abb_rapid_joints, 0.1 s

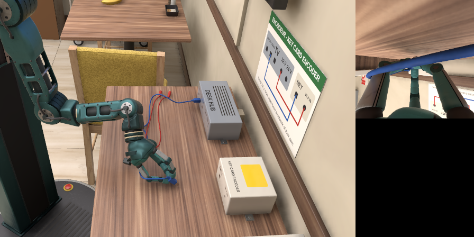R joints -22 4 102 -42 -85 -31, 551 71 35, 82 8 -57, 20 89 40, 4, tips 0 -15 152, 2 1 149, -12 7 151. Torso joints 661. Base. Camera 887 -583 855, -35 70 -62, 87 49 7
MoveAbsJ [-21.5,3.6,102.0,-41.9,-85.3,-31.4], vmax, fine, tool0;
g_MoveTo 4.4;
Set_thumb [0.0,-15.0,151.5];
Set_index [2.2,1.2,149.1];
Set_middle [-12.1,7.0,151.4];
Set_torso [661.4];
Set_base [0.0,0.0,0.0];

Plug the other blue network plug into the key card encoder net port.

MoveAbsJ [-21.5,3.5,100.9,-42.0,-84.5,-30.4], vmax, fine, tool0;
g_MoveTo 0.0;
Set_thumb [0.0,-1.7,145.0];
Set_index [-10.1,-6.3,139.8];
Set_middle [4.9,-3.0,141.1];
